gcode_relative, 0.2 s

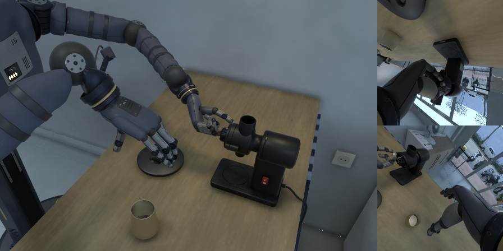R 569 -252 287, 0 0 -100, 100 0 0, 96, tips 15 -12 123, 21 106 124, 4 106 125, -13 107 122, -28 104 102. L 732 21 165, 97 -24 0, 16 65 74, 7, tips 15 -31 124, 16 -63 126, 7 -43 73, -9 -39 64, -21 -39 59. Base. Camera 730 -697 717, -12 78 -61, 99 17 1

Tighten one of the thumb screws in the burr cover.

T2 G91 G1 X0.0 Y0.0 Z0.0 A0.0 B0.0 C0.0 S7.2
T2 M100 (ring) -1.0 -0.9 0.3
